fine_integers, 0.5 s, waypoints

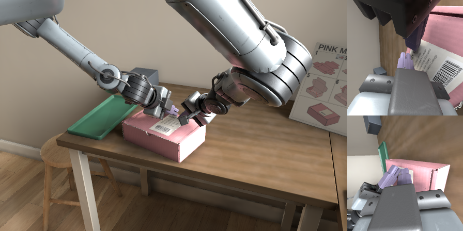R 528 -46 807, 27 74 -61, 17 -66 -73, 0. L 533 1 810, 77 -7 -64, -64 -8 -76, 2. Base. Camera -210 -527 1289, 72 51 -48, 57 -82 -1
52821,-4563,80719,-22583,-540,-4104,0,53270,79,81038,-17663,16924,-8981,204,0,0,0

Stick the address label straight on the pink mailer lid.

52799,-4609,80311,-22673,-541,-4108,0,52728,61,80356,-17648,16917,-9017,557,11,-37,0
